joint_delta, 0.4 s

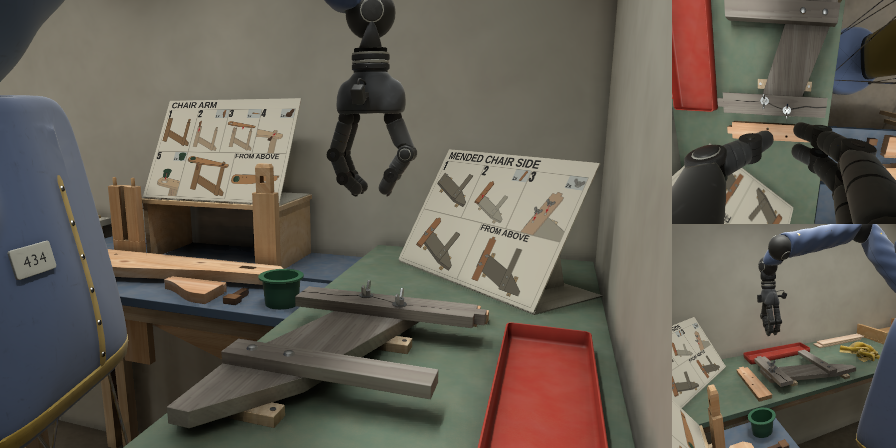R joints 138 4 -105 100 -68 45 22, 601 187 1050, 0 0 -100, -97 23 0, 24, tips 0 -25 175, 15 21 177, -15 21 177. Torso joints 448. Base. Camera 676 -729 1175, -14 97 -21, 99 14 -1

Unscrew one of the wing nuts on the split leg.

R499500500501501499501503t500499501i500502502m500502502 T458 B500500500
